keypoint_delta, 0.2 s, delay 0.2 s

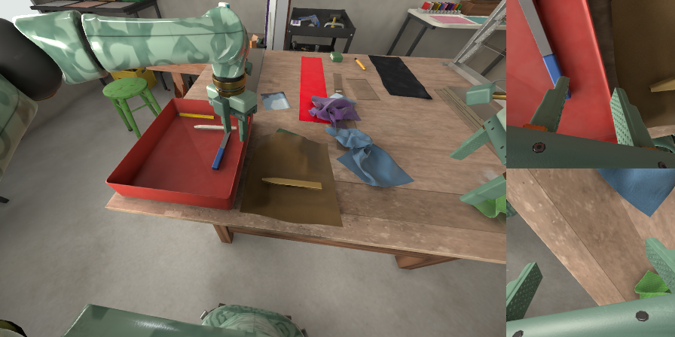R 413 270 199, 0 100 -1, 47 1 88, 110. L -49 310 369, 0 100 1, 80 0 -60, 45. Base. Head 8 52. Camera 428, 0 79 62, 100 0 0

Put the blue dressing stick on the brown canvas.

R500500500 L470510517508500516490500483 B500500500
